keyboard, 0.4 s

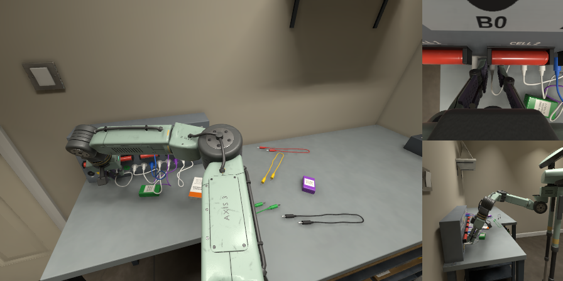R -364 463 510, -13 87 47, 96 0 27, 20. Base. Camera 519, 0 53 85, 100 0 0

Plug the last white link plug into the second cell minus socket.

> d13 r31 s21
